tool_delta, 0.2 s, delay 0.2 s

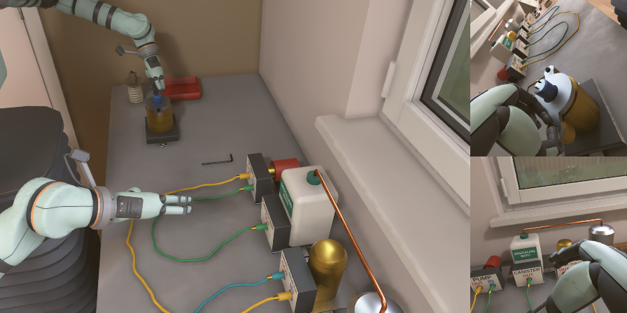R -127 506 503, 21 62 76, 97 -2 -25, 81, tips 13 -10 103, 18 89 104, 3 90 105. L -244 639 1107, 0 100 0, -57 0 82, 0, tips 15 -30 91, 15 -49 92, 6 -37 62. Base. Camera 751, 1 63 78, 100 -1 0

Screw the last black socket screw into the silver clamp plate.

R500500500 L500500500500500500501t502486491i503515491m500500495 B500500500
